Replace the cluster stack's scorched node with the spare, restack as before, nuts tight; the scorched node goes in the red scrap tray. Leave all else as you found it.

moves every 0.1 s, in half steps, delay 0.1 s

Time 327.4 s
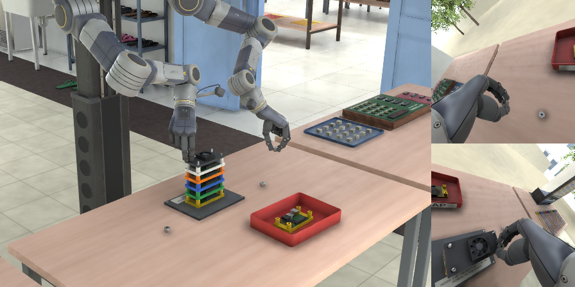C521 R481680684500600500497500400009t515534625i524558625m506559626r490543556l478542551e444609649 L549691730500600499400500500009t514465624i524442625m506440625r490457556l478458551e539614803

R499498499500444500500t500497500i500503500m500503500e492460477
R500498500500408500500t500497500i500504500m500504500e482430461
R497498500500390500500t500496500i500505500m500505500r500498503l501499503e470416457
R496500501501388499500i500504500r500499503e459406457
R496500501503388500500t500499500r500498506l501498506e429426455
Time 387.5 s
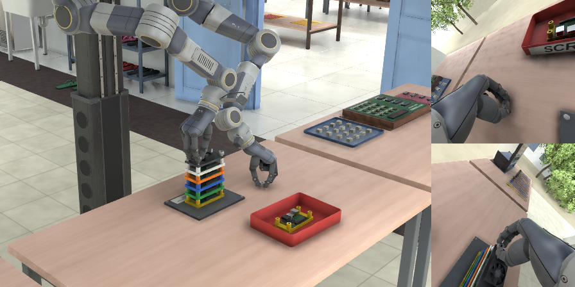C521 R489678678500600500434500425009t515534624i524558625m506557625r490543556l478542551e462580660 L539716718500600500400500501011t515469625i524444626m506442626r490460566l478461559e539619775

Lt501488497m500504499r500500497l501500497
Lt501490497r500500497
Li499505499m499505498r500500497l501500497
Lt501492498r500500497
Li498506498r500500497l500499498
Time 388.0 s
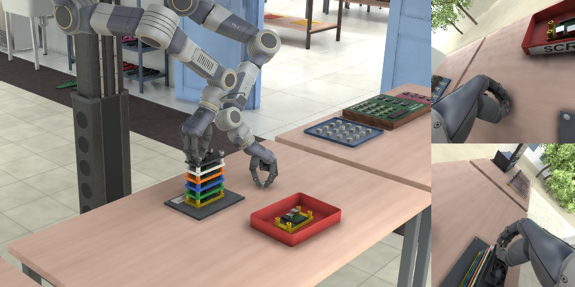C521 R489678678500600500434500425009t515534624i524558625m506557625r490543556l478542551e462581660 L539716717500600500400500501009t515466624i524443626m507441626r490460563l479461557e539619775

L499494501r500500497l500500498
L499480501
L499464501i499504498r500499498l500499498
L505448509
L514436517e522456523
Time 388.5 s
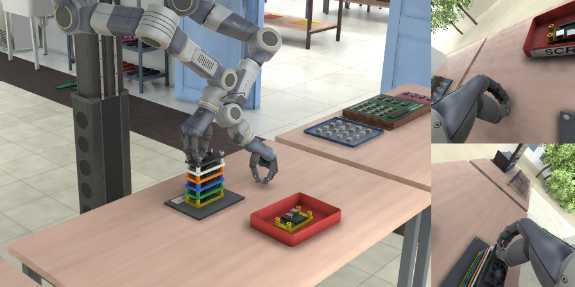C521 R489678678500600500434500425009t515534624i524558625m506557625r490543556l478542551e462581660 L539712718500600499400500501009t515467624i524444625m506442625r490460558l479460553e541618776

L522432532t500491498r499499499l500499499e523448536
L529436542e520446547
L530446540e515450547
L523456533t500490497i499505499r500499499
L516468523501502499500l500500499
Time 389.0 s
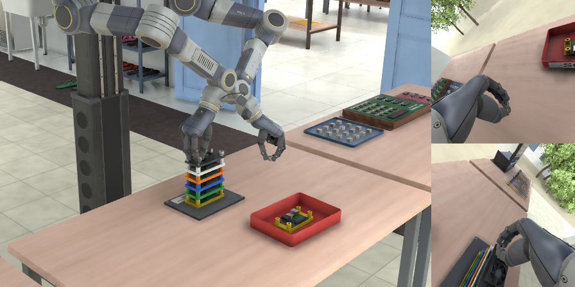C521 R489678678500600500434500425009t515534624i524558625m506557625r490543556l478542551e462581660 L546696726500600499400500501009t515467624i524444625m506442625r490459557l478458552e546604787

L511478514r500499499
L504488507500500500500t501490497m500505498r500499499
Rt503511497i498492498
Lt501489497i499506498
Lm500506497
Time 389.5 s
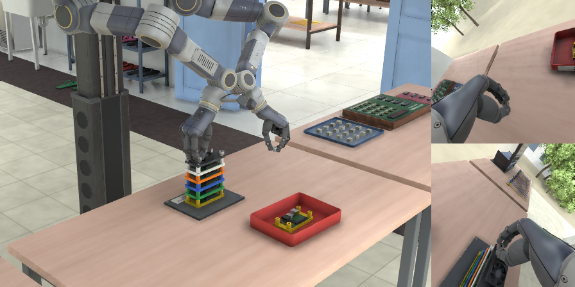C521 R489678678500600500434500425009t515534624i524558626m506557625r490543556l478542551e462581660 L549691729500600500400500501009t515467624i524443626m506442625r490457556l478458551e547599792

hold
R499502501500502500500 Lt501489496
R499506501500506500500 Lt501488496
R497506500500512500500
R497504500500524500500
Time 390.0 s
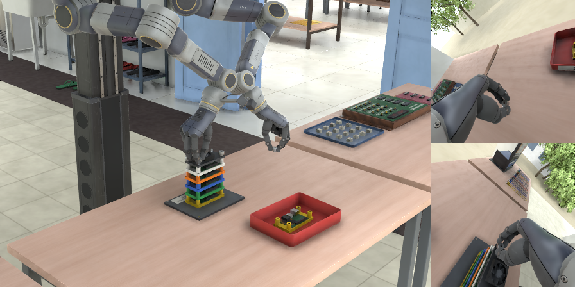C521 R489679678500600500432500426009t516534624i524558626m506557624r490543556l478542551e462581660 L549691729500600500400500501008t515466624i524444626m506442625r490457556l478458551e547600792

R497504500501558499500t501511496i498492497m500495498
R499502501500594497500
R499500501500610500500
R499500501501612499500
R499500501501612499500
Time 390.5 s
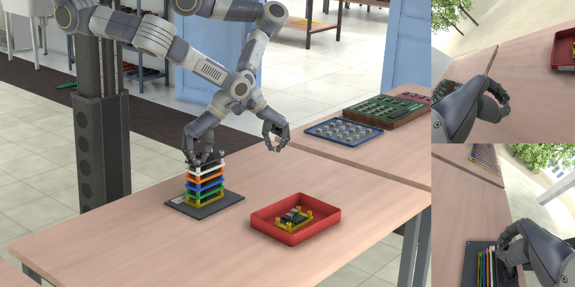C521 R489680678500600499402500482009t516534624i524558626m506558625r490543556l478542551e459588657 L549691729500600500400500501008t515466624i524444626m506442625r490457556l478458551e547600792

R497500503501612499500
R497500503501612499500
R497500503501610499500e429508446
R499500501500610500500
R499500501500612500500t500512496m500496498
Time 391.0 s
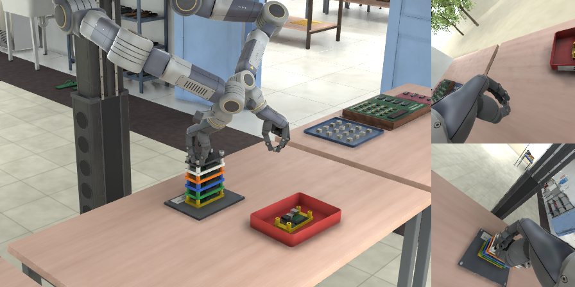C521 R489680678500600500436500577009t516533624i524558626m506557624r490543556l478542551e444592644 L549691729500600500400500501008t515466624i524444626m506442625r490457556l478458551e547600792

R499500501500612500500
R499500501499612499500
R499500501500612497500
R499500501500610497500
R501500501501598499500i499495498
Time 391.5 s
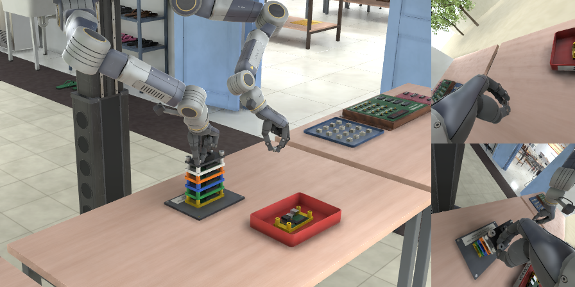C521 R488680678500600499536501593009t514533624i523557625m506557624r490543556l478542551e419589632 L549691729500600500400500501008t515466624i524444626m506442625r490457556l478458551e547600792

R500500503500586500500
R501500504500574500500 L500500503
R501498501500550497500
R503498503500528497500e546464525
R501498501499518499500e517494509
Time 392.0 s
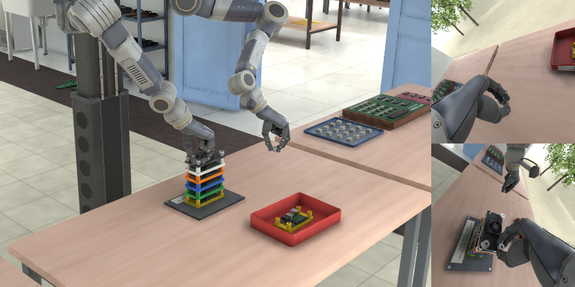C521 R488680678500600500590500544009t513533624i523556625m506558625r490543556l478542551e429566637 L549691729500600500400500501008t515466624i524444626m506442625r490457556l478458551e547600792

R500498500499516499500e504502502
R501498501500516500500e504502502
R501498501500518500500t504513496
R501498501499518501500e508502503
R500498503499516501500
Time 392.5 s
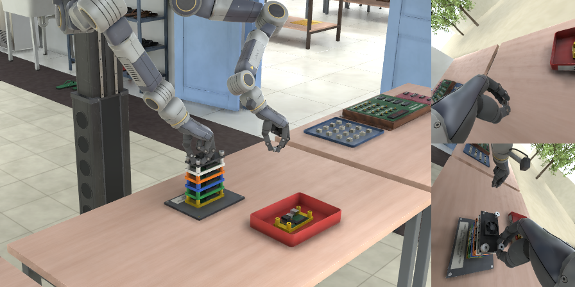C521 R488680678500600501596500529009t514533624i523557625m506558625r490543556l478542551e432565638 L549691729500600500400500501008t515466624i524444626m506442625r490457556l478458551e547600792

R500500503499516499500
R500500503499518499500
R500498503500518500500
R500498503501518499500e503508500
R503498503501546499500e493534490
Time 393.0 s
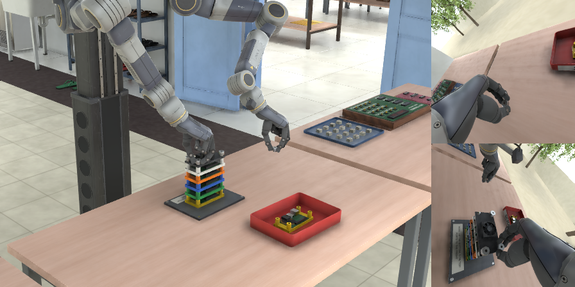C521 R488680678500600500599500511009t515533624i523557625m506557624r490543556l478542551e434565639 L549691729500600500400500501008t515466624i524444626m506442625r490457556l478458551e547600792

R501498501501584499500e502562490
R499498501500606500500
R500500503499612501500e550580521
R500500503499614501500e559576532
R501498501500614500500
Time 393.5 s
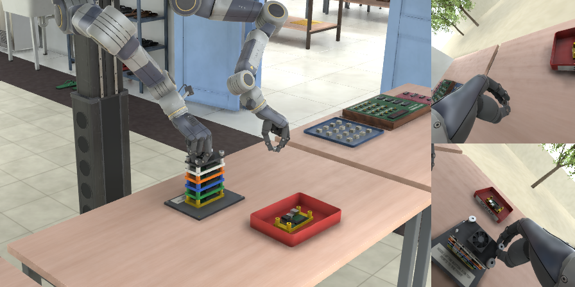C521 R488680677500600500580500440009t515533624i523557625m506557624r490543556l478542551e438581639 L549691729500600500400500501008t515466624i524444626m506442625r490457556l478458551e547600792

R500498503500610500500e543574539
R500498503499604499500
R500498503499574499500e523542527
R499494501500532500500 Lt500489496i498507497m500507497
R499492501t504511497i499494498m499494498
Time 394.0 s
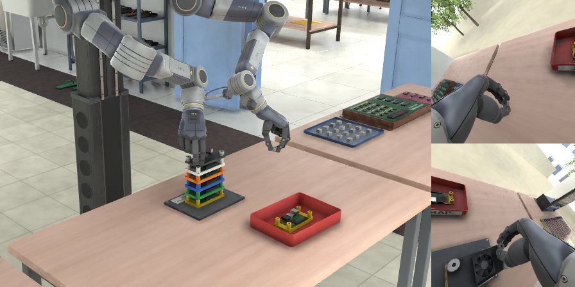C521 R488680678500600500503500400009t514534624i524557625m506558625r490543556l478542551e448598648 L549691729500600500400500501008t515466624i524444626m506442625r490457556l478458551e547600792

R499492501
R499492501
Li499505498m500506497
hold
hold
R499498501t501507498i499495498m500496498
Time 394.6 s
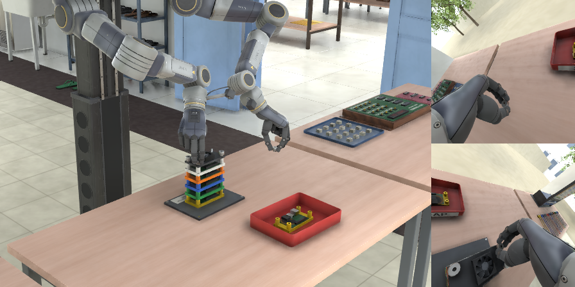C521 R488679678500600500496500400009t516535624i524558626m505558626r490543556l478542551e448598648 L549691730500600500400500501009t514467624i523444625m506443625r490457556l478458551e547600792

R499502501500496500500t500502500i500499500m500499500
R499500501500490500500t500499500i500501500m500501500
R499500501500478500500t500498500i500503500m500502500
R500500500500444500500t500496500i500503500m500503500e485464478
R500500500500408500500t500495500i500506500m500506500r500499501l500500501e474438467
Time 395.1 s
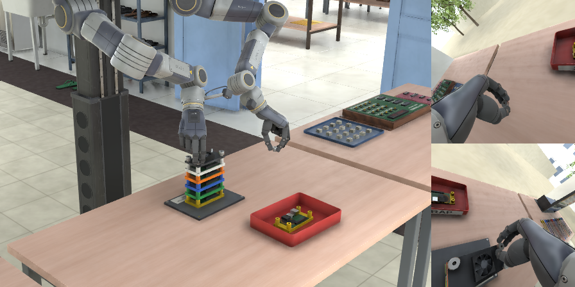C521 R489680678500600500511500401013t516533624i524560626m505560626r490543556l478542551e448597647 L549691730500600500400500501009t514467624i523444625m506442625r490457556l478458551e547600792

R497500500500390500500t500497500m501505499r500498503l500498504
R494500500500388500500r500497505l500499503e430450453
R494498500501388499500i499500500m501501500r500499506l501498505e402470450
R494498500501388499500l500500503e406466460
R496498498500388500500m500499500r500500504l500500503
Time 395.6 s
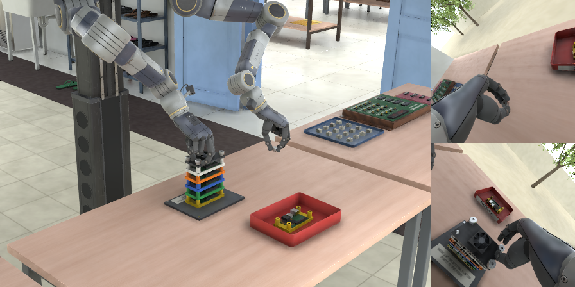C521 R489680678500600500591500458022t516529624i524565626m506566625r490541562l478540556e433584636 L549691730500600500400500501009t514467624i523444625m506442625r490457556l478458551e547600793

R499500499500388500500r500500502l500500502
R500498500501388499500r500500502
R501498501501388499500l501500501
R500498500500388500500l501500501e542478521
R500498500503388500500e532512511
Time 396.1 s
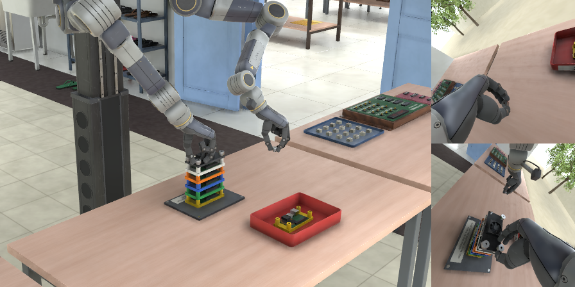C521 R489680678501600499581500559021t516529624i523564626m506565625r490541565l479540559e428568636 L549691730500600500400500501009t514467624i523444625m506442625r490457556l478458551e547600792

R499498501501388501500t499500500l500499501e524548502
R499498501500388500500e517576498
R496500501499390501500m500502501e537582509
R496502498499390501500
R498500504500388503500e578538547 Le501498499
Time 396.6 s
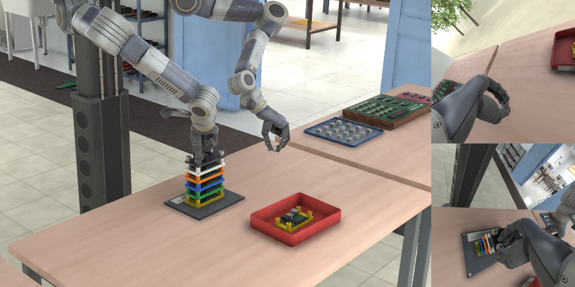C521 R489679678501600499498501600021t515528624i523565626m506565625r490541566l479539560e435579638 L549691729500600500400500501009t514467624i523444625m506442625r490457556l478458551e547600792

R501498507500388503500e577532554 Lt502488497m500507497
R500498506500388500500
R498500504500388500500
R497500503499388501500
R496498501499388501500e541496546
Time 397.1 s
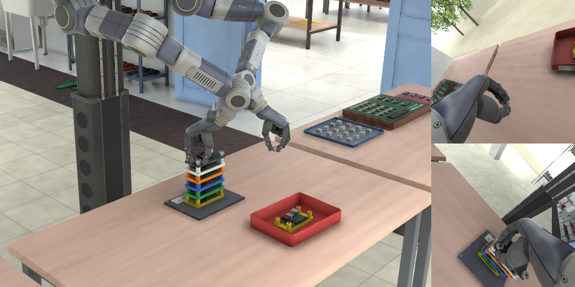C521 R489680678501600500407501537021t515528624i523565626m506565625r490541566l478539560e454585651 L549691730500600500400500501009t515467624i523444625m507443625r490457556l478458551e547599792

R497498503500390500500
R497500503500390500500
R497500500500390500500e514488514
R499500501500400500500
R499498501500438500500e501496501
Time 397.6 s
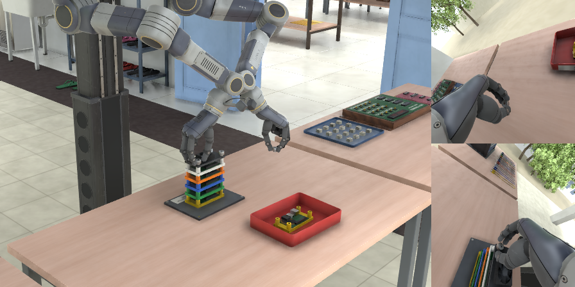C521 R489680678500600500422500438022t515528624i523565626m506565625r490541566l478539560e462582660 L549691730500600500400500501009t515467624i523444625m507443625r490457556l478458551e547599792

hold
hold
hold
hold
hold
R493500498
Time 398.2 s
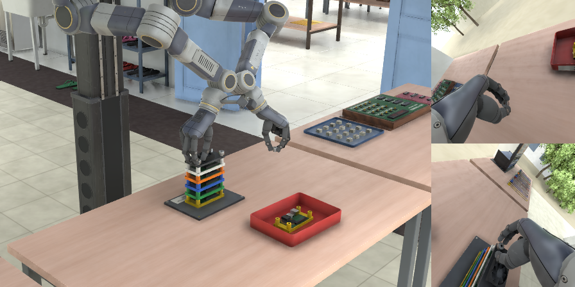C521 R489679678500600500434500425022t515528624i523565626m506565625r490541566l478539560e462581660 L549691730500600500400500501009t515467624i523444625m507443625r490457556l478458551e547599792

hold
hold
Lt500487496i499505499
hold
Rt500504500i500495500m500496500
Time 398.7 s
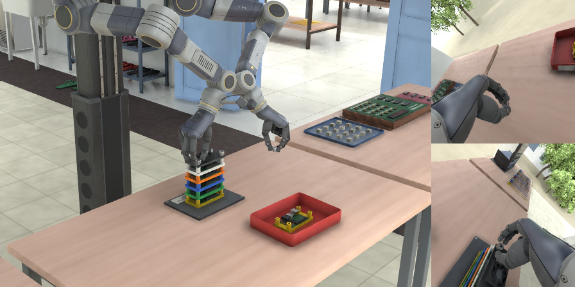C521 R488680678500600500434500425022t515528624i523565626m506565625r490541566l478539560e462581660 L549691730500600500400500501009t515467624i524444625m507443625r490457556l478458551e547599792

R497500500i500494500m500495500
R497500500499502499500t500504501i500494500m500495500
Rt500504500i500493499m500495499
R497500500500502500500t500505500i500499499m500495500
R497500500500504500500t500500499m500495500
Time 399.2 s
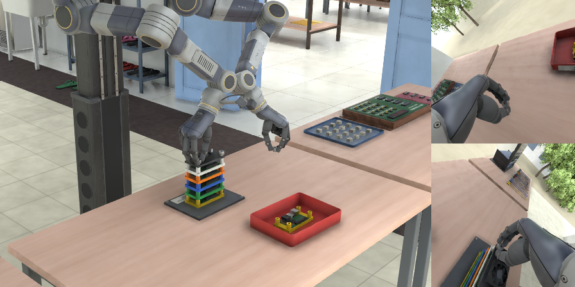C521 R488680678500600499433500426012t515532625i524559626m506559625r490541566l478539560e462581660 L549691730500600500400500501009t515467624i524444626m507443625r490457556l478458551e547599792

R497500500500506500500t501505498i499496499m500499499
R497500500500510500500t501510498i499493499m500498498r500500498l500501498
R497500500500520500500t501511497i499493498r500500497l501500497
R497500500500556500500m500496498r500500497l501501497
R497500500501592499500r500500497l501501497
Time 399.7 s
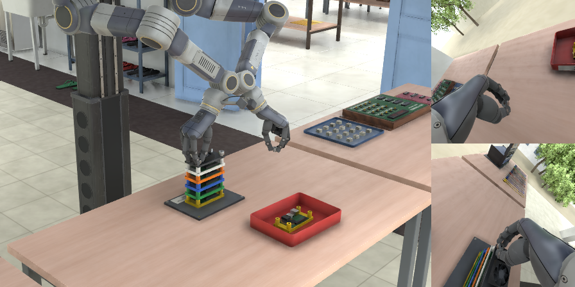C521 R488680677500600499426500433010t514534625i524558626m506559625r490541564l479539558e462582660 L549691730500600500400500501009t515467624i524444626m507443625r490457556l478458551e547599792

R497498500501610499500t502510497r500500497
R497498500501612499500t503511497i499493498m500495498r500500497l500500498
R496500501500612500500t503512497r500500497l500500498
R496498501500610500500t503513496i498492497m499494497l500500498
R497498500501610499500r500501497l500501498
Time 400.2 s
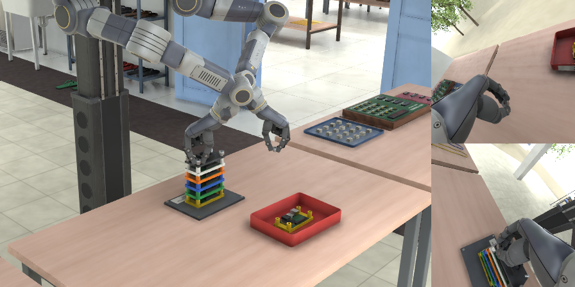C521 R489680678500600500403500524009t514534624i525557626m507558625r490541559l479540554e455590652 L549691730500600500400500501009t515467624i524444626m507443625r490457556l478458551e547599792

R496500498501612499500l500501498
R496498501500612500500e418502446
R496498501500612500500r499501499l500501499
R497498500499612499500
R497498500499610499500
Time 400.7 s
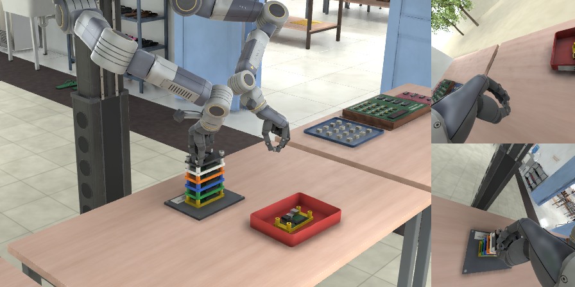C521 R488680677500600500474500597008t515534624i524557625m506557624r490542556l478541551e434592638 L549691729500600500400500501009t515467624i524444626m507443625r490457556l478458551e547599792

R497498500501610499500
R497498500501610499500
R499498501499600499500
R498500504499588499500
R498500504500574500500
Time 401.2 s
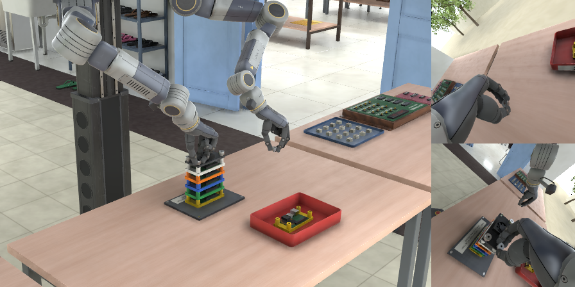C521 R488680677500600500569500572008t515534624i524558625m506558625r490542556l478542551e417581631 L549691729500600500400500501009t515467624i524444626m507443625r490457556l478458551e547599792

R499498501500548500500
R500496503499526499500e536468521
R499496501499518499500t503512496i499493498m500496498r500501500
R499498501499516499500t503514496e510500504
R499498501499516499500t503512497
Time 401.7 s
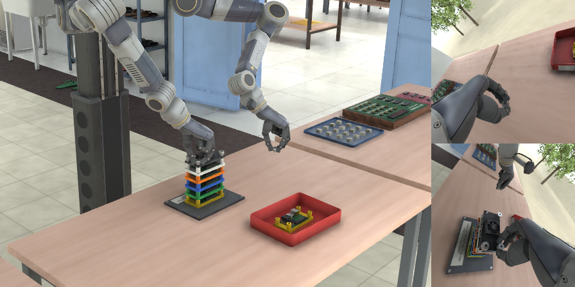C521 R488680677500600500593500536009t514534624i524557625m506557624r490542556l478542551e431565638 L549691730500600500400500501009t515467624i524444626m507443625r490457556l478458551e547600792

R499498501500518500500t502511497i498493498e504502502
R499498501499518501500e504504502
R499498501500518500500
R499498501500518500500
R499498501500518500500
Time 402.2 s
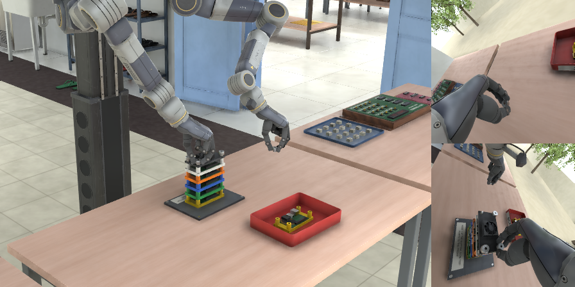C521 R488680677500600500598500520009t514534624i524557626m506558625r490543556l478542551e431566638 L549691730500600500400500501009t515467624i524444626m507443625r490457556l478458551e547599792

R499498501499518499500
R501498501499534499500e502520496
R501498501500570500500t503512496i498492497e497552489
R500498500500600500500t503515495
R497500500500610500500m500497499e539576512
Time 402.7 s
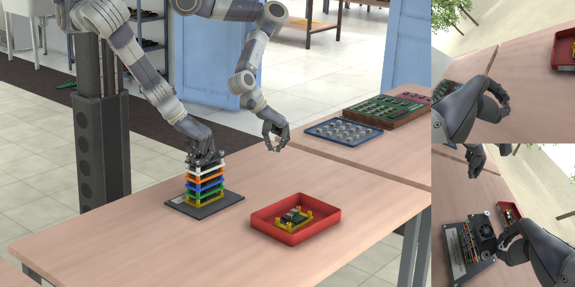C521 R489680678500600500599500485009t514533625i524556626m506557624r490543556l478542551e433571637 L549691730500600500400500501009t515467624i524444626m507443625r490457556l478458551e547599792

R499500501500612500500e552578525
R500498500500614500500t503514496e553578535
R500498500499612501500e550574541
R497500500499608501500
R497498500500588500500e526552530
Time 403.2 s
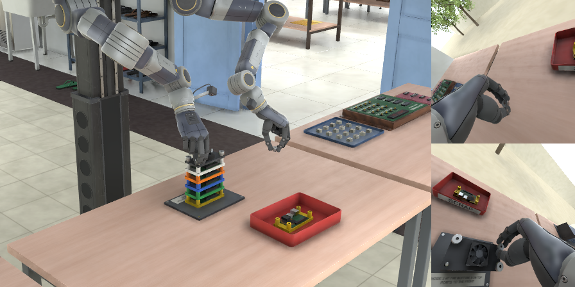C521 R488680677500600500536500407009t514534624i524557626m506557625r490543556l478542551e445592644 L549691730500600500400500501009t515467624i524444626m507443625r490457556l478458551e547599792

R497498500500546500500
hold
R497498500499502499500
hold
hold
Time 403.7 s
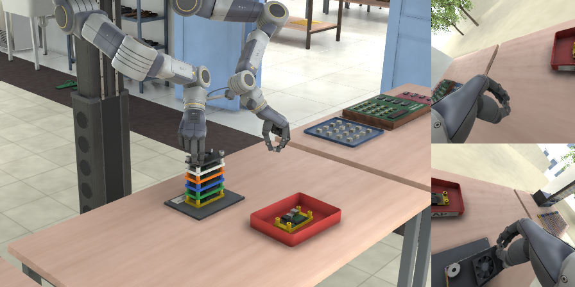C521 R488680678500600500496500400008t515534624i524557626m506557625r490543556l478542551e448599648 L549691730500600500400500501009t515467624i524444626m507443625r490457556l478458551e547599792

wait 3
R499498499
hold
hold
R499498499500498500500t502508498i499495498m500498499
R499498499500496500500t500501500i500499500m500499500
R497498500500490500500t500499500i500501500m500501500
R497498500500478500500t500498500i500503500m500503500
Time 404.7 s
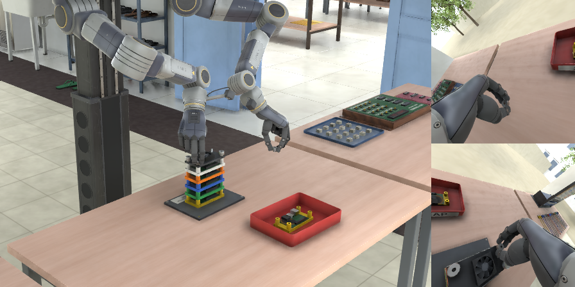C521 R488680677500600500497500400010t514533625i524557626m506557625r490543556l478542551e448598648 L549691730500600500400500501009t515467624i524444626m507443625r490457556l478458551e547599792

R499498499500444500500t500497500i500504500m500504500e483468480
R499500499500408500500t500495499i500507500m500506500r500499501l500499501e472440468
R497500500500390500500r500498504l500500503
R494498503500388500500t500498500r500499503l500499504e429448452
R493498501503388500500t501501500r500499507l501497504e402468450
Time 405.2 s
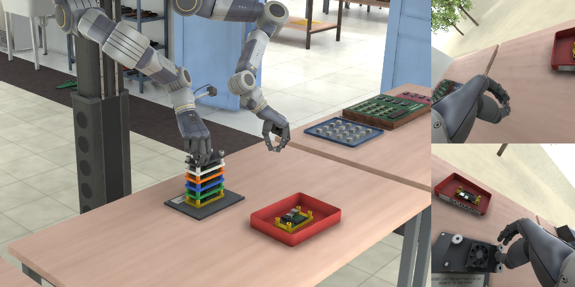C521 R489680677500600499547500412021t515528624i524564626m506563625r490542557l478541552e442588642 L549691730500600500400500501009t515467624i524444626m507443625r490457556l478458551e547599792

R496500501501388499500m501501500l501498505e406460457 Lt501488496m499507496
R497500500500386497500
R499498501500386500500r500500502
R500498500500388500500l501500501
R501498501501388499500r500500501
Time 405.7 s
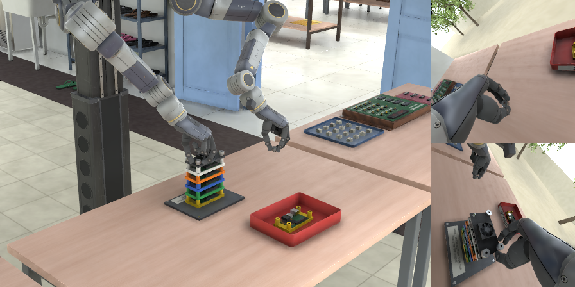C521 R488680677500600499600500510022t515528624i524566626m507565625r490540565l478539559e425573634 L549691729500600500400500501009t515467624i524444626m506443624r490457556l478458551e547599792

R500498500503388500500l500500501
R500496500501388501500e535508513
R500496503500388500500e521546502
R496500501500388500500e517576498
R494500500499388501500m500501501e532580508
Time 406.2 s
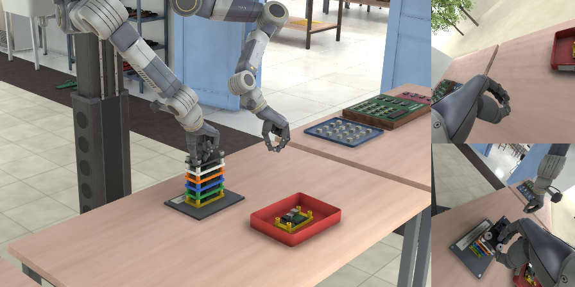C521 R489679678501600500539500592022t515528624i524566626m506565624r490540566l478539560e432571637 L549691730500600500400500501009t515467624i524444626m506443624r490457556l478458551e547600792

R496502498499390501500
R499500501500388503500
R501498504500388503500e581530556
R500498506499388501500
R497500506500388500500
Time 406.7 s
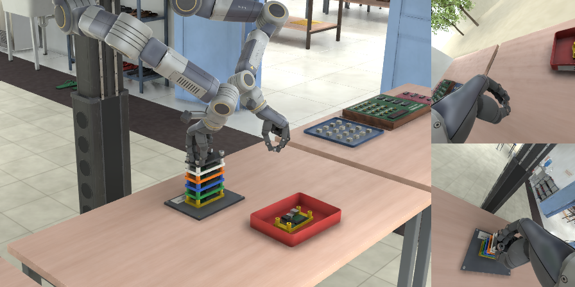C521 R488680677500600500439500579022t515528624i524566626m507566625r490540566l478539560e447585645 L549691730500600500400500501009t515467624i524444626m506443624r490457556l478458551e547599792

R497498503500388500500
R497500503500388500500e541496546
R497500503500388500500e533498537
R497500503499388501500
R497498500499390501500e515486516
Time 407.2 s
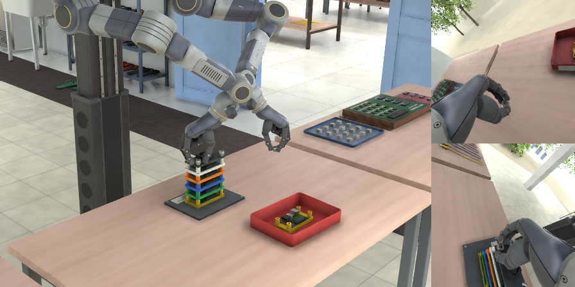C521 R488680677500600500401500485022t515528624i524566626m506565625r490540566l478539560e460584658 L549691730500600500400500501009t515467624i524444626m506443624r490457556l478458551e547599792

R497498500500400500500
R497500500501440499500e500490500
R497500500499480499500
hold
Lt500488497m500506498
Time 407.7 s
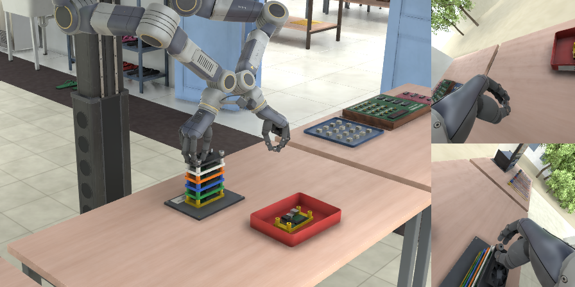C521 R488680677500600500434500425022t515528624i524566626m506565625r490540566l478539560e462580660 L549691730500600500400500501009t515467624i524444626m506443624r490457556l478458551e547599792

Rt500504500i500494500m500496500
Rm500495500
R497498500500502500500t500504500i499493499m500495500
R497498500500504500500t500504500i499493499m500495500
Rt500504500m500495500
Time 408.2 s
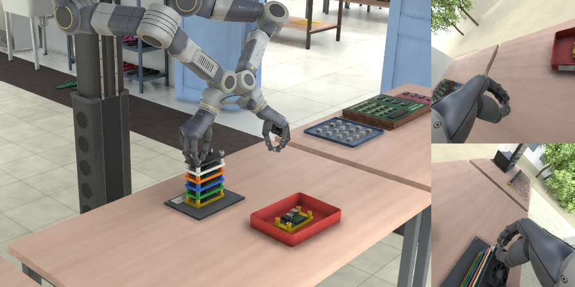C521 R488680677500600499434500425014t515532624i524560626m506561625r490540566l478539560e462580660 L549691730500600500400500501009t515467624i524444626m506442625r490457556l478458551e547599792

R497500500501504499500t500501499i500500499m500499499
R499500501501506499500t500507498i499498499m500498498r500500499l501500499
R499500501500510500500t501512496i499496498m499495497r500500497l501500497
R497498500500520500500t501508498i499496499m499496498
R497498500500556500500t501508498i499495499m500495498r500500497l501500497
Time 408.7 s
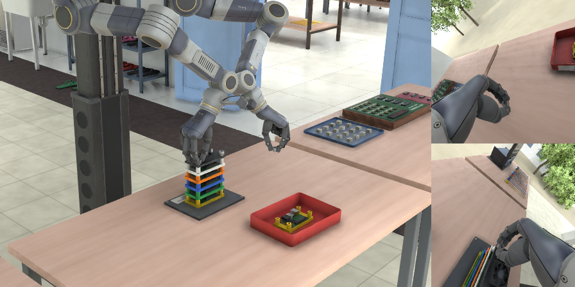C521 R489680677500600500429500429010t515534624i524558625m506559625r490540565l479539558e462581660 L549691730500600500400500501009t515467624i524444626m506442625r490457556l478458551e547599792

R494500500500594500500r500500497
R496500498501610499500l501501498
R497500500501612499500t502509497i499495498r500500497l500500498
R497500500500610500500t502511497i499494498m499495498l500500498
R497498500500610500500m499494498r500501497l500500498
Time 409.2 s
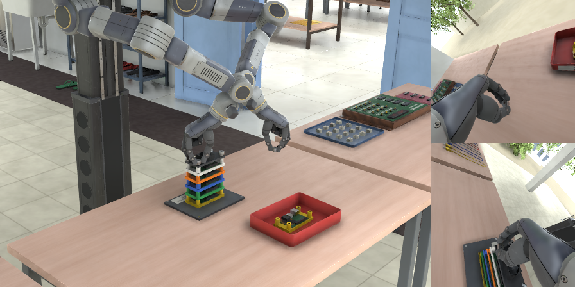C521 R489680677500600500400500504009t515534624i524558625m507559625r490540560l479540554e458588655 L549691730500600500400500501009t515467624i524444626m506442625r490457556l478458551e547599792

R496498501501612499500l500501498
R496500501501612499500r500501498
R497500500500612500500
R497498500500612500500
R499498501499610499500t501511496i498493497r499501499l500501499
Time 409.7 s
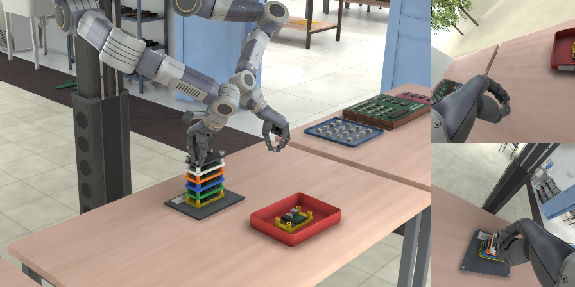C521 R488680677500600500445500584009t515534624i524557625m506558625r490541557l479540552e439592641 L549691730500600500400500501009t515467624i524444626m506442625r490457556l478458551e547599792

R499500501499610499500
R500500500501612499500
R500498500501612499500
R500498500499600499500
R501500501499588499500
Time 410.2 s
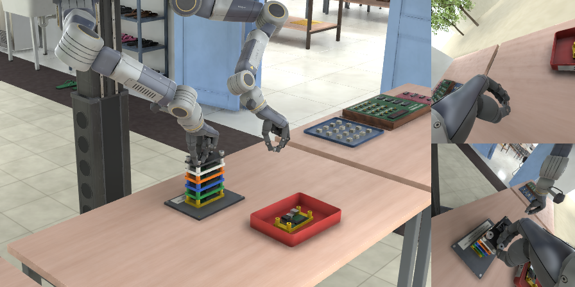C521 R488680677499600500555500584009t515534624i523557625m506558625r490542556l478541551e417586631 L549691730500600500400500501009t515467624i524444626m506442625r490457556l478458551e547599792

R501500501500574500500
R500498500501548499500
R503496500500528497500e541468522
R501496499499520499500e517492509
R499498499499518499500
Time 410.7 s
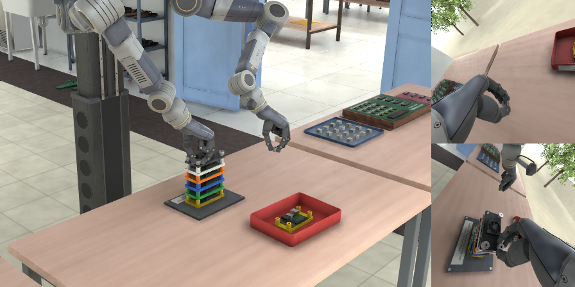C521 R488680678500600501592500540009t515533624i523557625m506557625r490542556l478541551e430565637 L549691730500600500400500501009t515467624i524444626m506442625r490457556l478458551e547599792

R499498499499518499500e506500503
R500498500500518500500
R500498500500518500500e503502500
R500498500500518500500
R499498499500518500500
